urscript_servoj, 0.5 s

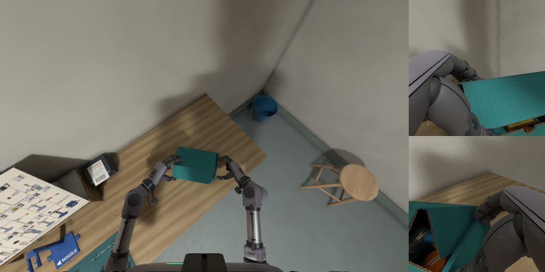R joints -28 -9 117 45 -49 -6, 333 -78 76, 11 74 -66, 99 -7 8, 77, tips 15 1 125, 25 93 125, 5 93 125, -11 40 66, -27 38 60. L joints -33 12 123 76 -37 -34, 327 131 123, 26 -70 -67, -87 13 -47, 80, tips 14 1 124, 25 -92 126, 5 -96 125, -11 -40 66, -27 -37 60. Torso joints 684. Base. Head 0 69. Camera 216 0 851, 36 0 -93, 0 -100 0
servoj([-0.4973, -0.1503, 2.0448, 0.7848, -0.8548, -0.1094]) # right
rq_move(51) # right
set_thumb([0.015, 0.001, 0.125]) # right
set_index([0.025, 0.093, 0.125]) # right
set_middle([0.005, 0.093, 0.125]) # right
set_ring([-0.011, 0.040, 0.066]) # right
set_little([-0.027, 0.038, 0.060]) # right
servoj([-0.5756, 0.2094, 2.1432, 1.3267, -0.6440, -0.5991]) # left
rq_move(43) # left
set_thumb([0.014, 0.001, 0.124]) # left
set_index([0.025, -0.092, 0.126]) # left
set_middle([0.005, -0.096, 0.125]) # left
set_ring([-0.011, -0.040, 0.066]) # left
set_little([-0.027, -0.037, 0.060]) # left
set_torso([0.684])
set_base([0.000, 0.000, 0.0000])
set_head([0.0010, 1.2015])

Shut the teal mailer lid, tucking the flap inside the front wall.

servoj([-0.4944, -0.1576, 2.0358, 0.7520, -0.8701, -0.0847]) # right
rq_move(57) # right
set_thumb([0.015, 0.001, 0.124]) # right
set_index([0.025, 0.089, 0.126]) # right
servoj([-0.6378, -0.0093, 2.2546, 0.8698, -0.7137, -0.3154]) # left
rq_move(0) # left
set_thumb([0.016, 0.014, 0.122]) # left
set_index([0.026, -0.101, 0.126]) # left
set_middle([0.005, -0.108, 0.125]) # left
set_ring([-0.012, -0.040, 0.065]) # left
set_little([-0.027, -0.038, 0.059]) # left
set_base([0.000, 0.000, 0.0001])
set_head([-0.0001, 1.2014])
